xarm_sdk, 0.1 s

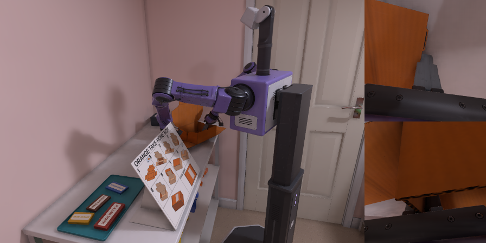R 524 -182 25, 49 12 -86, -4 99 11, 6. L 493 219 38, 1 -10 -99, -4 99 -10, 0. Base. Camera -402 1103 671, 62 -70 -34, -76 -65 -4
right.set_servo_cartesian([524.2, -182.1, 24.8, 172.7, 29.5, 178.6])
right.set_gripper_position(57)
left.set_servo_cartesian([493.2, 219.4, 37.6, -174.1, 0.1, -177.9])
left.set_gripper_position(0)
base.move(0.0, 0.0, 0.0)

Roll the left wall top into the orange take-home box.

right.set_servo_cartesian([524.3, -181.5, 21.7, 175.7, 30.0, 180.1])
right.set_gripper_position(0)
left.set_servo_cartesian([494.4, 216.9, 44.3, -171.7, 0.0, -177.9])
